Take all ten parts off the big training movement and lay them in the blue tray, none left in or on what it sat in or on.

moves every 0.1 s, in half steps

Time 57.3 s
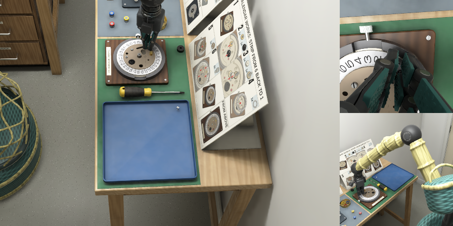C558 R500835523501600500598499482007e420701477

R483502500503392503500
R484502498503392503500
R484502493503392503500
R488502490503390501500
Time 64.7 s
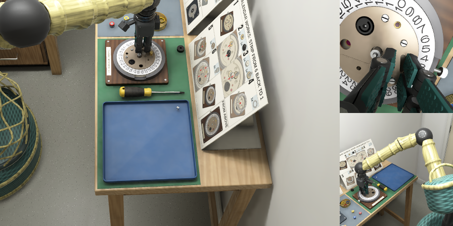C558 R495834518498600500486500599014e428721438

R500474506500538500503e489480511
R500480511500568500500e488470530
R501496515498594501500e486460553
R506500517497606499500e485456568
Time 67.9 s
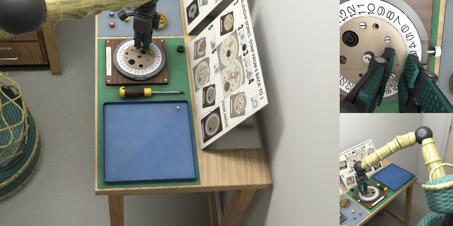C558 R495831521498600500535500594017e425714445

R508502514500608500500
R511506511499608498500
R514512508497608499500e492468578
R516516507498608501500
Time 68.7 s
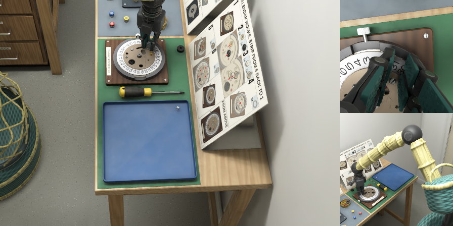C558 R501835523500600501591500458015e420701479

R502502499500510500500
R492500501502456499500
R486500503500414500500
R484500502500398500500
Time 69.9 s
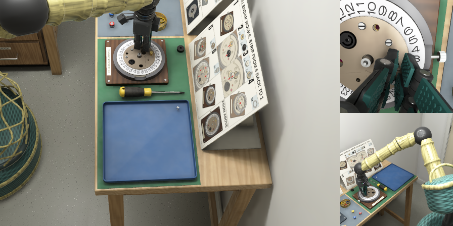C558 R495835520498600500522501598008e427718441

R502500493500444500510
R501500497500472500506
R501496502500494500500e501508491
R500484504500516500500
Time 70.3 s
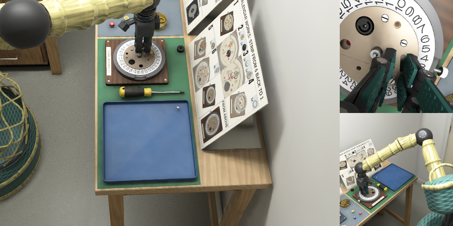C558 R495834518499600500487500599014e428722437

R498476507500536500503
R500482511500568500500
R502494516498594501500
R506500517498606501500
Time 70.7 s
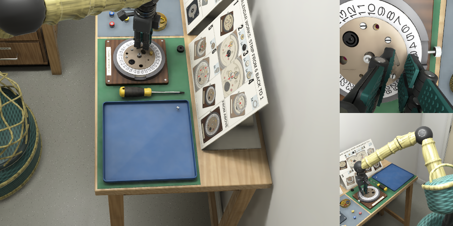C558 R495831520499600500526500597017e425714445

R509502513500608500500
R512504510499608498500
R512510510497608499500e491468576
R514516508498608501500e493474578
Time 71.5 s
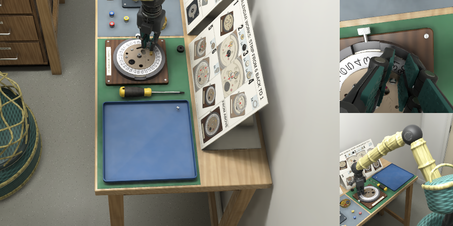C558 R501835523500600501591500458015e420701479

hold
hold
hold
hold
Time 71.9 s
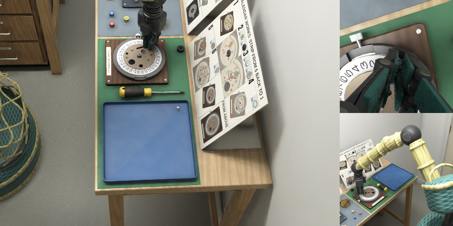C558 R502834523501600502587500451008e419701480

R491502504498454501500
R484502504500410500500
R483500500503396501500
R482500498503394501500
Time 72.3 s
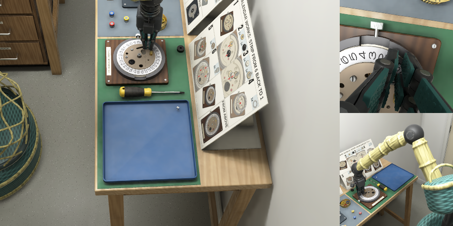C558 R499835524501600501600499502008e421703470

R483500496501392502500
R484500493501392502500
R488500490501392502500
R491500487503392501500
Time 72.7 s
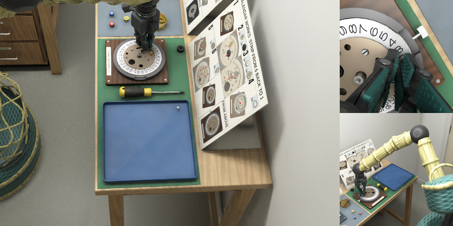C558 R496835522500600500567500575008e425711453

R494500485503394503500
R497500486501398502500
R500500489500418500500
R502500493500444500510e510532464
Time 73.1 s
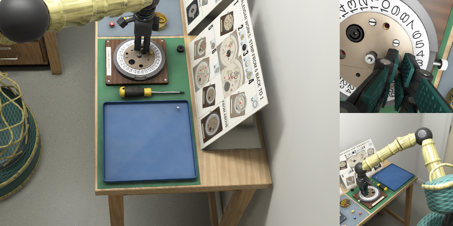C558 R495834519499600500499500600008e427720439

R503500497500470500506
R503496501500492500500
R500486504500516500500
R498476507500538500503
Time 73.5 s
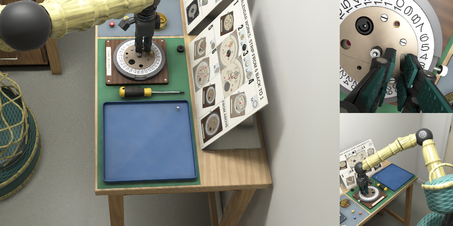C558 R495833519498600500491500600014e428721437

R500482511500568500500
R502494516500594500500
R506500517498606501500
R509500513498608501500
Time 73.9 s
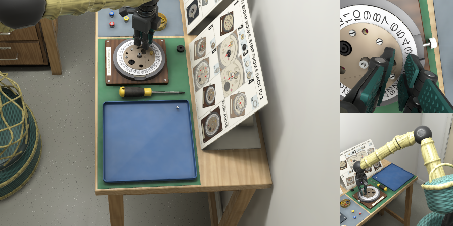C558 R496831521498600501545500589017e424712448

R511504511497608499500
R512512508497608499500
R516516507499608498500
R517514504499606498500e491478576
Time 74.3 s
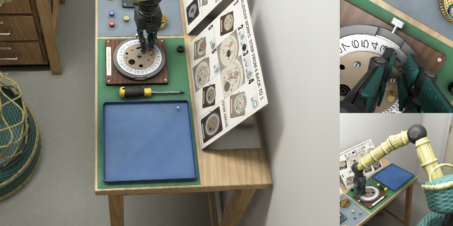C558 R499834523500600501599500516017e422704466

R515506499500606500500
R513502495500600500483
R509500496498560501500
R500500500498510501500
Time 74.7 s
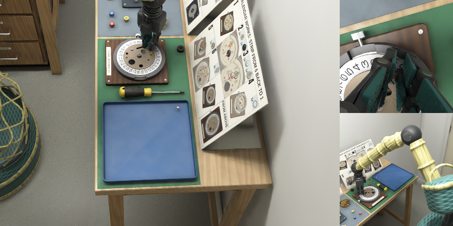C558 R502834523500600501587500451008e419701480

R493500503500456500500
R486500503502416499500
R484500502502398499500
R482500498500394500500
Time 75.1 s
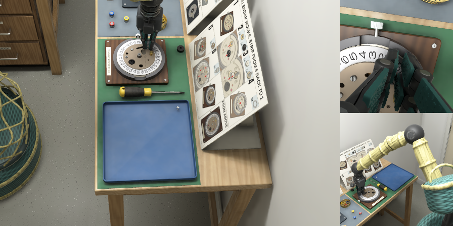C558 R499834524501600501600499502008e421704469

R483500496501392502500
R484500493503394503500
R488500490503394503500
R491500488501394502500
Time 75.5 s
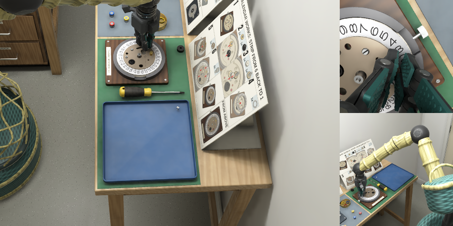C558 R496834522499600501566500575008e425712451

R493500488501394502500
R497500486503398501500
R500500489503420501500
R502500493500444500510
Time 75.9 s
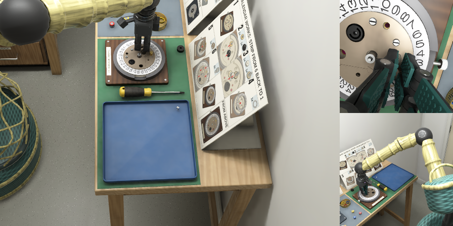C558 R495834519498600500505500600008e427721438

R501500497499470498506
R501498502500492500500
hold
hold
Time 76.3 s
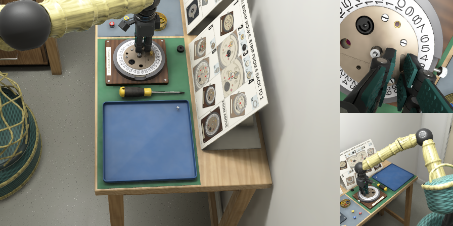C558 R495834518498600500486500599014e428722437

hold
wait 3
R499486503500516500500e496494500
R500476506500538500503
R501482513500568500500
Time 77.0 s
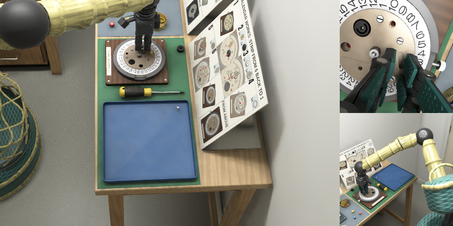C558 R495832519498600500495500600014e427720438

R502494516498594501500
R506498517497606499500
R509500513497608499500
R511506511500608500500e490464568
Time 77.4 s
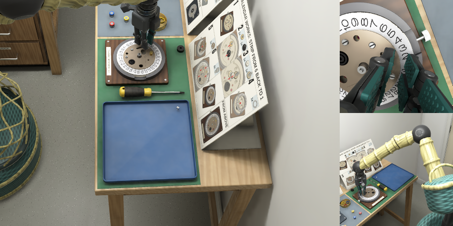C558 R496831522499600501570500571017e424710452

R514512509500608500500e490470570
R515516505497608499500e492472578
R514514503497608499500e489472583
R515506501499606498500e487474582
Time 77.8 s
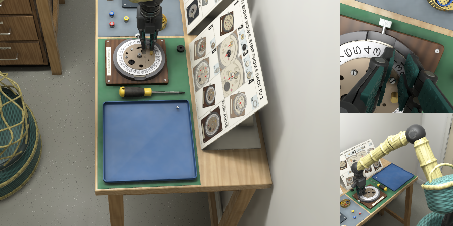C558 R499834523500600501600500506017e422704469

R514502497499598498483e484478577
R509500496500560500500e490488547
R502500499500510500500
R493500503500456500500
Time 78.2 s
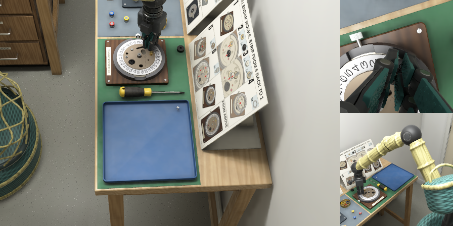C558 R502835523501600501588500452008e420701479

R486498503500416500500
R484498502500398500500
R483498500503392501500
R484498498503392501500
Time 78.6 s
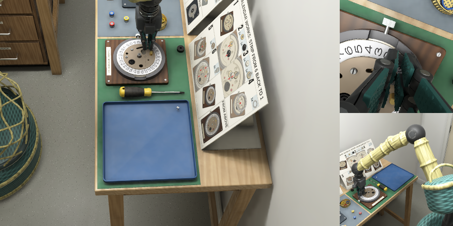C558 R498835523500600501597500523008e423706464

R484498493503394501500
R488498492501394502500
R489498489501396502500
R493498488503394501500
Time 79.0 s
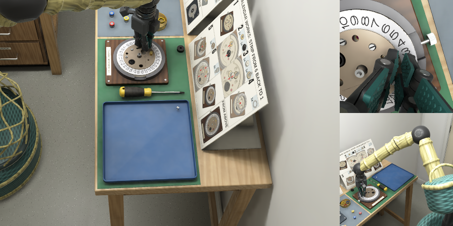C558 R496835521499600500550500587008e426714448

R497498486503398501500
R498498490501418502500e512542448
R500498494500444500510
R501498497502472499506
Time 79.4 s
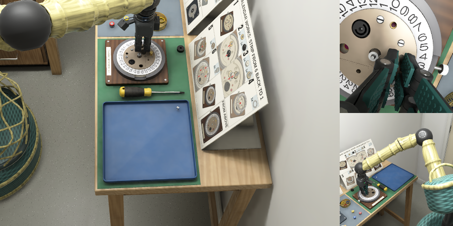C558 R495835518499600500490500599009e428722436

R501496502500494500500
R498486505500516500500
R498478507500538500503
R500482511500568500500
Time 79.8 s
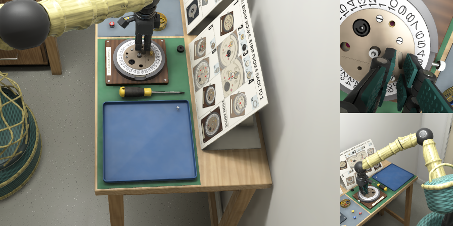C558 R495832519499600500500500600016e427720437

R502494516498594501500
R506500517498606501500
R509500513500608500500
R511504511499608498500e488464569
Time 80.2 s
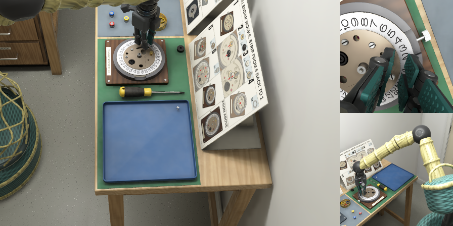C558 R496831522499600501570500571017e424710451

R514512508497608499500
R516516507498608501500
R515514505500608500500
R515508499499608498500
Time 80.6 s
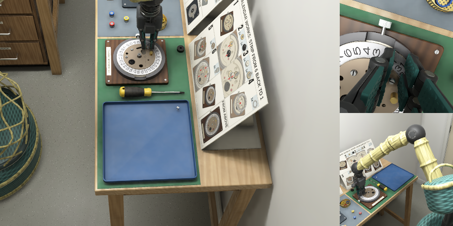C558 R500834524500600502600500496017e422704469

R515500494499600498483
R509500496500558500500
R500500500500510500500
R492500501500456500500
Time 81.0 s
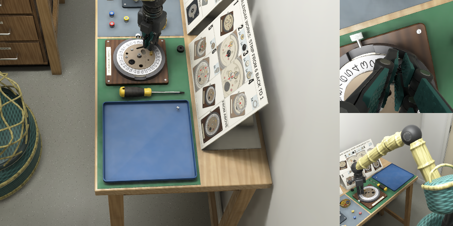C558 R502834523501600502588500452008e419701478

R484500504500414500500
R483500500500398500500
R482500498501394502500
R483500496501392502500
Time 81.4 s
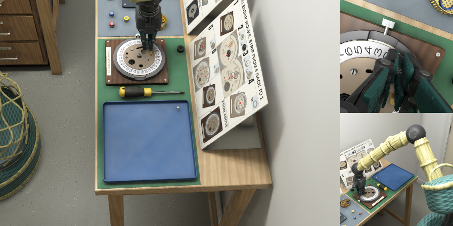C558 R498834524500600501598500522008e423706464

R486500492501392502500
R488500490503392501500
R491500488503392501500
R494500485501394502500
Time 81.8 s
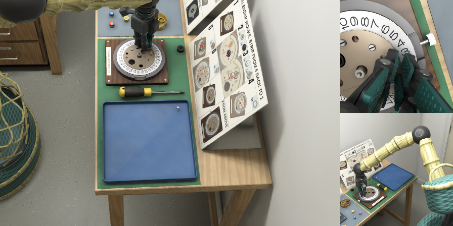C558 R495834521499600501550500587007e426714447

R497500486501398502500
R500500489501418502500e512542448
R502500493500442500500
R501498497502470499500
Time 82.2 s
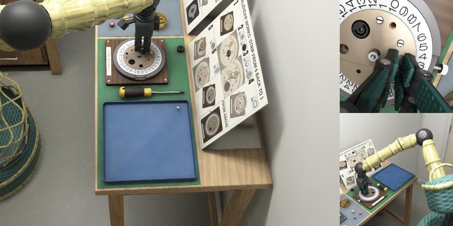C558 R495834518498600499490500600008e428722437

R503496501
R501494502
R501494502
hold
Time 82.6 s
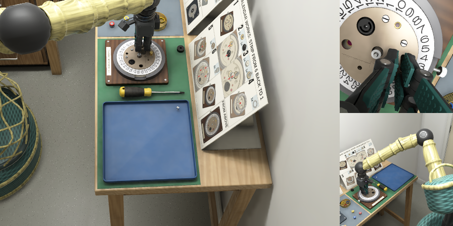C558 R495834518498600500486500599008e428723435

R501496502
hold
hold
R501486502
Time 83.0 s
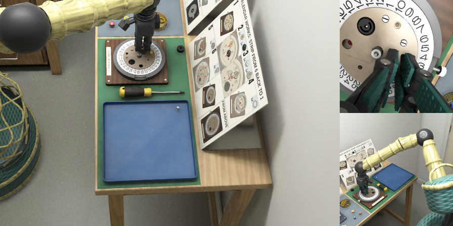C558 R495833518498600500487500599008e428723435

R501472502500504500500
R502466493498524501500
R504470483498546501500
R511478472500560500500
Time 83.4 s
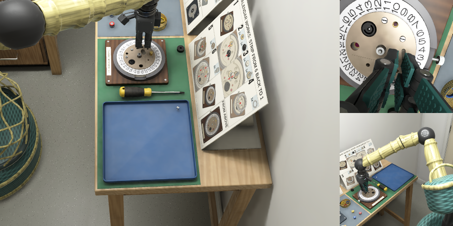C558 R496827517498600500505500600008e424719436

R515482460499568498500e478476498
R517484450497574499500
R520486445498580501500
R521490443498584501500
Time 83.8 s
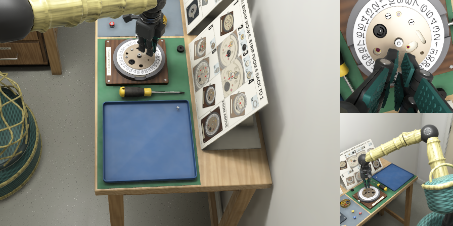C558 R499824508499600501551500586008e419713436

R522494440497588499500
R522496440497592499500
R520496441498594501500
R520498441497594499500e485476523
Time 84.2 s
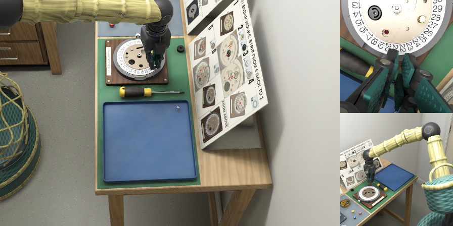C558 R505823493499600502597500524008e415707440

R522502440497596499500e489480528
R522504440499598498500e493478537
R522504440500598500500
R522506440498596501500
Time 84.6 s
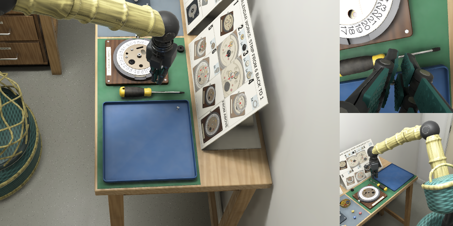C558 R509823481501600502591500460008e413702446

R521510443498594501500
R521514443497592499500
R520516445497590499500
R517520450497586499500
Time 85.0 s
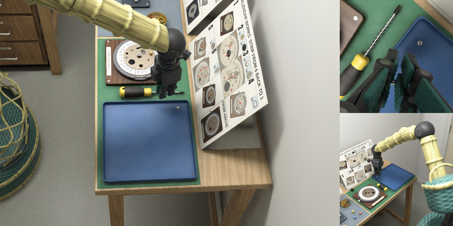C558 R514827466501600501533501406008e415701457

R516522457497580499500
R511524468498576501500
R507526478498572501500
R506522487499564498500
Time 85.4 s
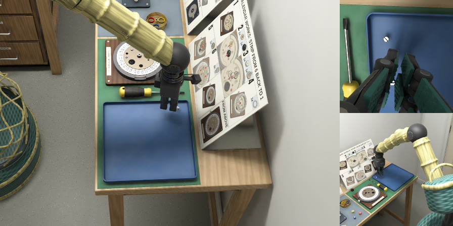C558 R517832458501600499474500403008e421703467

R502518495499554498500
R499508498500532500500
hold
hold
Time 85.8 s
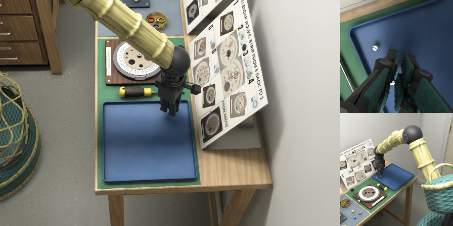C558 R518834457501600499450500413008e423704473

R498500501
hold
hold
R500510500
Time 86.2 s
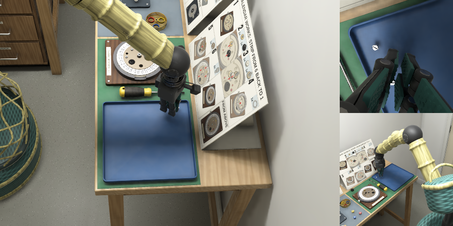C558 R518835457501600499450500413008e423704473

R500520500
R502524499
R500520500
R498514501
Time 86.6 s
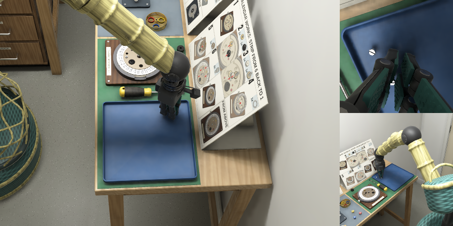C558 R518839457501600499451500413008e425706472

R498510501
R500506500
R500504500500500500510
R501500502500500500509
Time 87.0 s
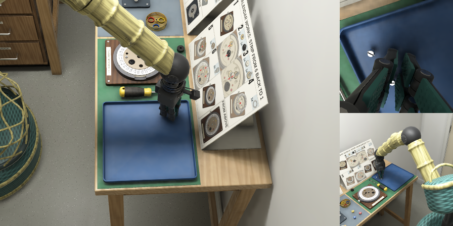C558 R518841457501600500451500413015e426707472

hold
hold
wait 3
R498492501
R498482501
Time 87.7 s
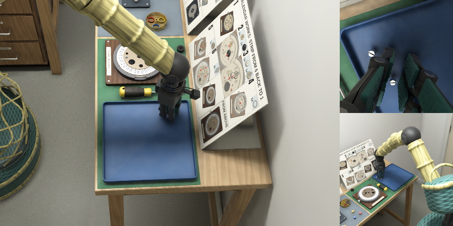C558 R518841457501600499451500413017e426707472

R500474500
R499468503
R492456514500506500500
R481444529500512500500
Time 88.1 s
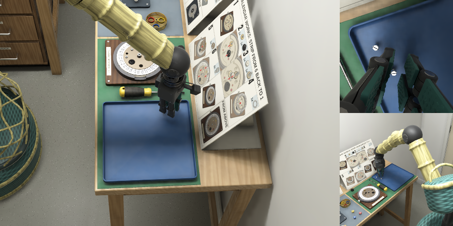C558 R517834458501600500449500414017e422703474

R463444555498516501500
R448452578501518502500
R440464589501520502500e446458561
R435476593501520502500
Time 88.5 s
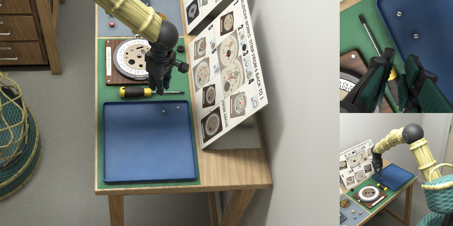C558 R507823474501600499438500422017e411694486

R434486596501522502500
R435492598501522502500
R435498598501522504500
R435504593503522503500
